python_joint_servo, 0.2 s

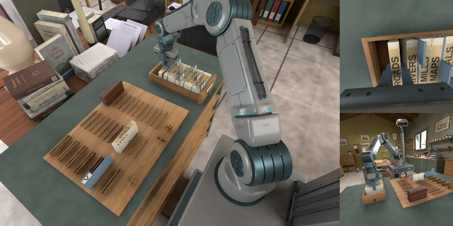R joints 50 53 23 75 -22 57 -110, 564 -368 68, 0 0 -100, -100 4 0, 20. Torso joints 565. Base. Camera 156 260 697, 32 -50 -81, -86 -52 -2
arm.servo_j([0.865, 0.926, 0.409, 1.308, -0.389, 0.988, -1.923])
arm.gripper.move(0.020)
torso.move(0.565)
base.move(0.000, 0.000, 0.000)

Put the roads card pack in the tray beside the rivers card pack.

arm.servo_j([0.865, 0.928, 0.409, 1.305, -0.389, 0.987, -1.924])
arm.gripper.move(0.000)
